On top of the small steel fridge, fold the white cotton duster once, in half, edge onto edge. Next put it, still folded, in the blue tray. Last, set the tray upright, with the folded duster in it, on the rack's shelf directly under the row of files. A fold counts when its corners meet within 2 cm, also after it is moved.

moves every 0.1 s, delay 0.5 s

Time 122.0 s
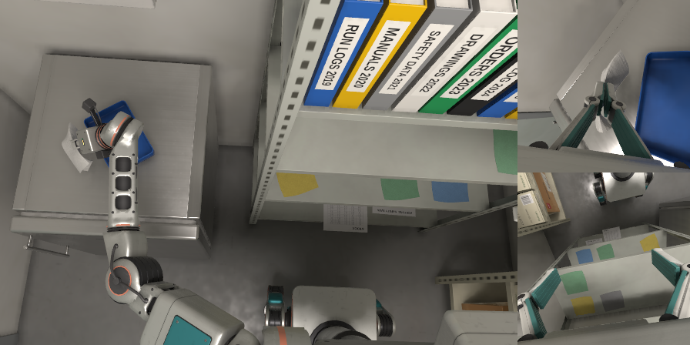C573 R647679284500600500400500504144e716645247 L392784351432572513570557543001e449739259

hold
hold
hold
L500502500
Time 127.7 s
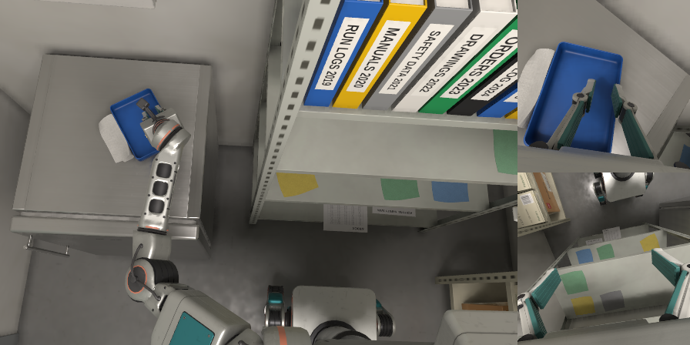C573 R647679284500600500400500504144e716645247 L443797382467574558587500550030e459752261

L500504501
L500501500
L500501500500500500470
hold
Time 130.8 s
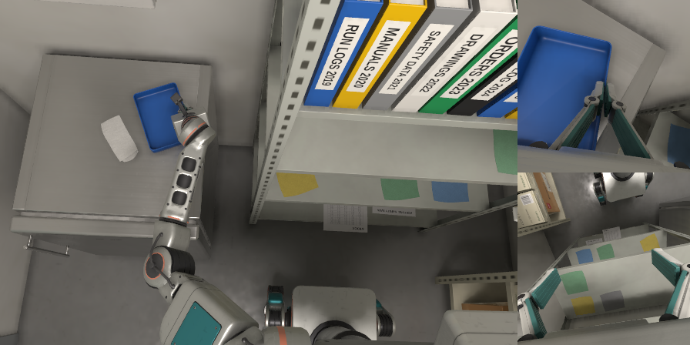C573 R647679284500600500400500504144e716645247 L463806389477574563594500535002e465756265

L500499500
L500496499
L500491499500500500503
L501483497
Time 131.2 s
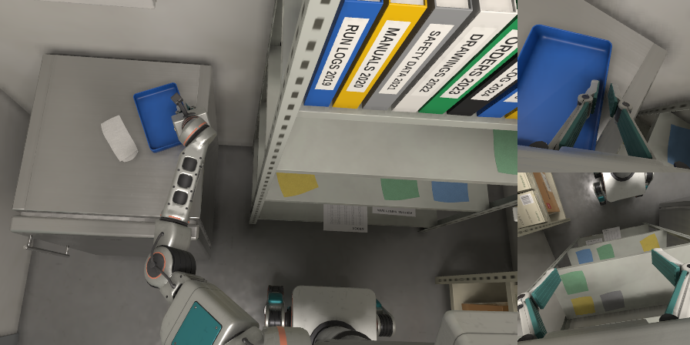C573 R647679284500600500400500504144e716645247 L463806390476574562594500535026e465756265

L501475494
L495472487499499499500
L486475481497499498500
L473484474494497497500
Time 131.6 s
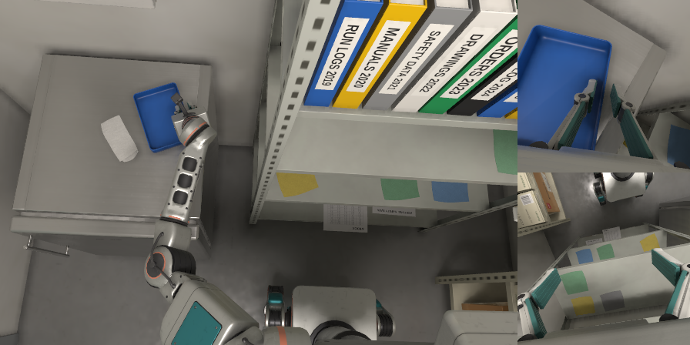C573 R647679284500600500400500504144e716645247 L463805389476574562593500535029e465756265

L462492468491496496500e480488485
L455496465489495495500
L452498464489496494500
L451499463489496494500
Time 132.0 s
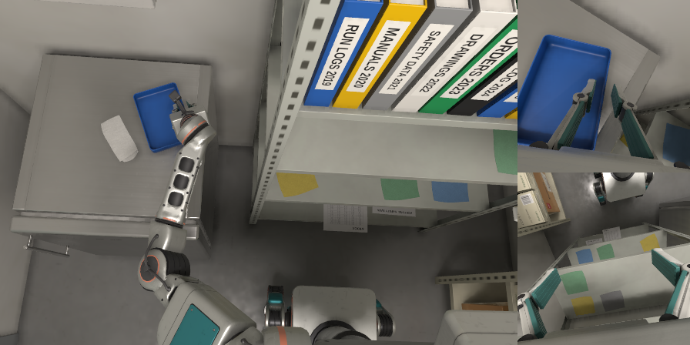C573 R647679284500600500400500504144e716645247 L461796385476575561593500536029e460753263

L451499463489495494500
L452499463489495495500
L453498464489495495500
L457498467490496495500
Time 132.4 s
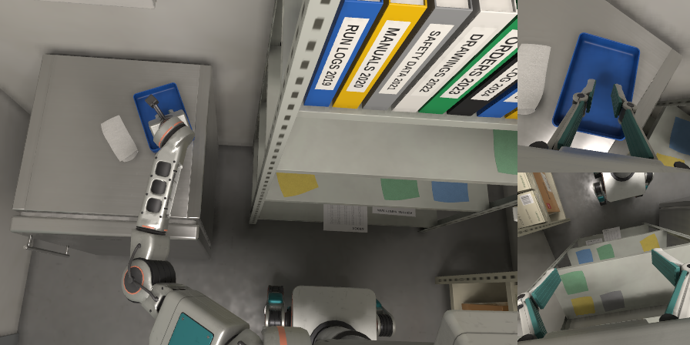C573 R647679284500600500400500504144e716645247 L446794374478583551591499541029e453748257

L463498472491496496500
L476499482
hold
L498500498
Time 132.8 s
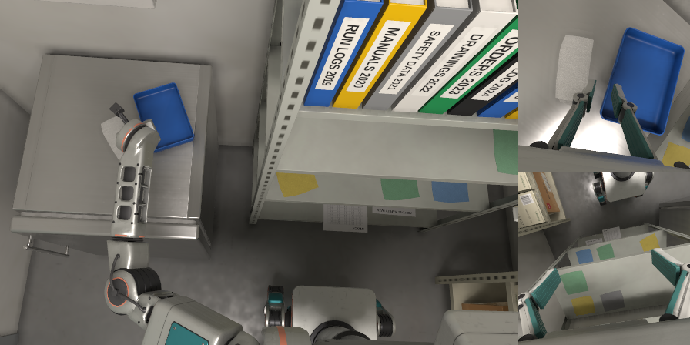C573 R647679284500600500400500504144e716645247 L428793361481590538589499546029e446742252

hold
hold
L495504509
L491508519500499500500
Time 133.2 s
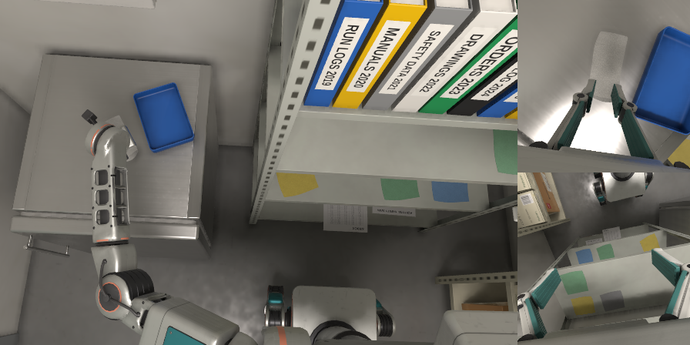C573 R647679284500600500400500504144e716645247 L418793354483594530587500549029e444739251

L489514528499499499500
L488518530
L489522526
L490524520
L493523512
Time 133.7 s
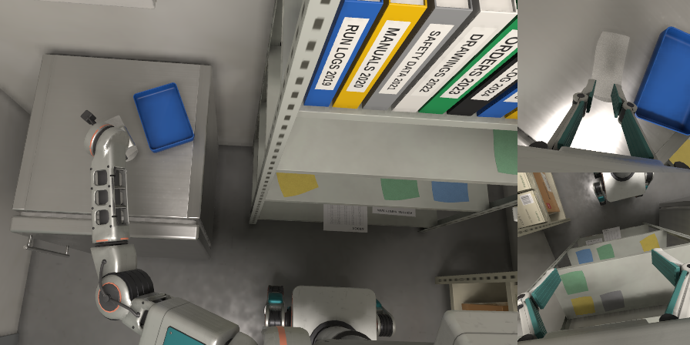C573 R647679284500600500400500504144e716645247 L417793355483594530587500549029e447739255

L496520506
L498516502
L499512500
L502508494
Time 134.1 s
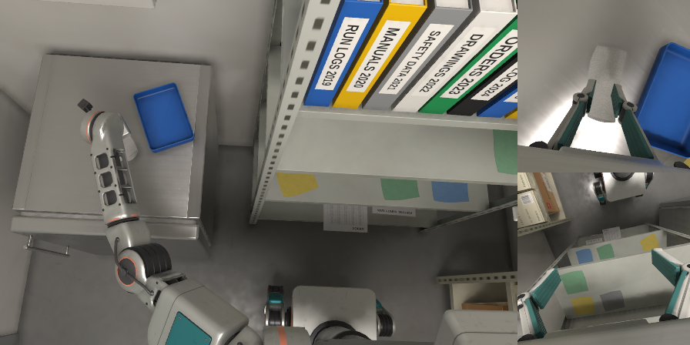C573 R647679284500600500400500504144e716645247 L413800365484594529587499550029e457737270

L505504488500502501500
L508503479500503500500
L510503474500504500500
L511503470500505499500
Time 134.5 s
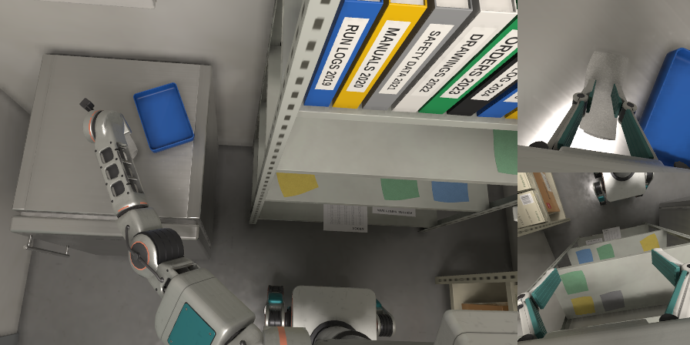C573 R647679284500600500400500504144e716645247 L412807367484594529587500550029e460737273

L513503469499506499500
L513503468499506499500
L514503468499506499500
L515503469499508499500
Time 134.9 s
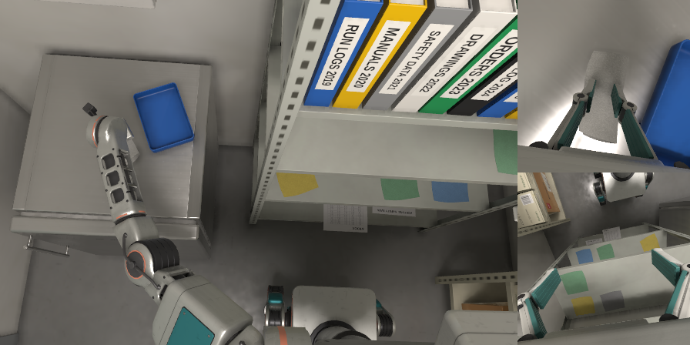C573 R647679284500600500400500504144e716645247 L413808363483594530588500548029e453742263

L518503470499510499500
L520503471499512499500
L521503472499513499500
L523502474499513499500
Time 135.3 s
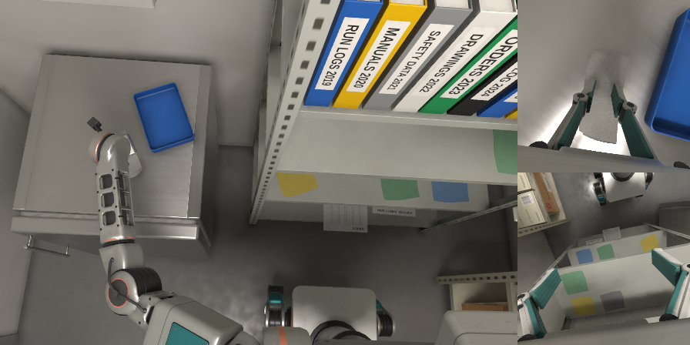C573 R647679284500600500400500504144e716645247 L417808352485594531591501542029e445744247

L524502476499513499500
L527502479499513499500
L528502482499512499500
L531502486499511499500
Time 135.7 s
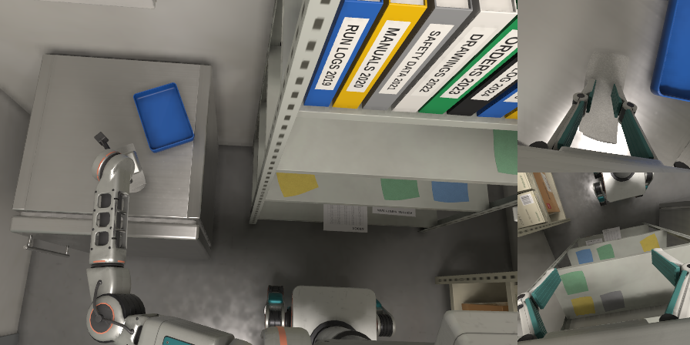C573 R647679284500600500400500504144e716645247 L423808342489594533595501531029e438739235

L533502489499510499500
L534502492499510499500
L534502493499509499500
L534502495500507499500
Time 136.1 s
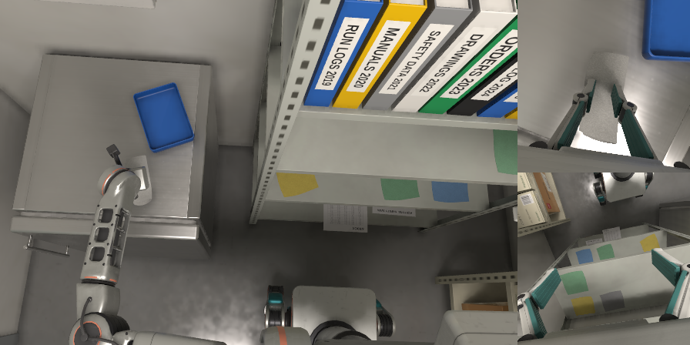C573 R647679284500600500400500504144e716645247 L430808334493594534598501518029e434733229

L534502496500505499500
L534502497500504499500
L534502498
L535502499
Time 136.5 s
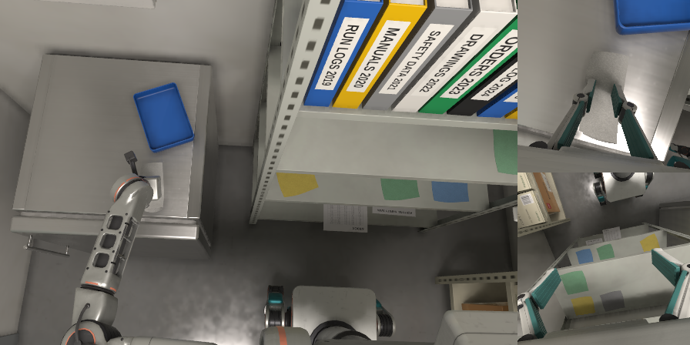C573 R647679284500600500400500504144e716645247 L443808329498594534600501503029e432729225

L535502500499501499500
L534502500
L531502500
L528502500
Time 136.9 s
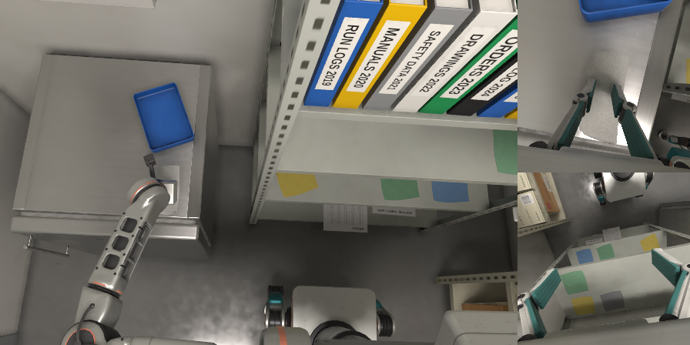C573 R647679284500600500400500504144e716645247 L455808328500594535600501497029e433730226

L523502500e506515505
L515501500
L508498500
L503494499
